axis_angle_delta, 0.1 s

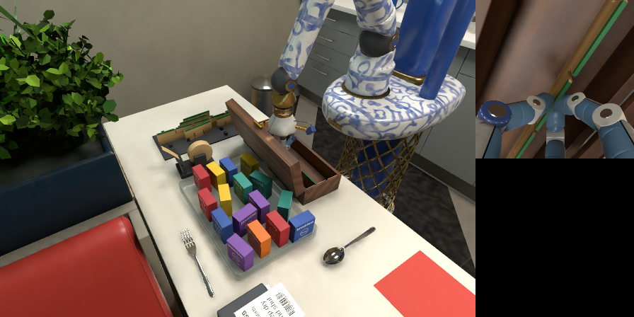R 427 13 58, -2 1 -100, 100 -5 -2, 0, tips 0 -9 146, 5 4 146, -5 4 146. Base. Camera 905 584 674, -36 -66 -66, -86 51 -4

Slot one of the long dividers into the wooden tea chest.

position: 0.0 0.0 0.0; thumb: 0.0 0.0 0.0; index: -0.1 -0.1 0.0; middle: 0.1 -0.1 0.0
base: 0.0 0.0 0.0
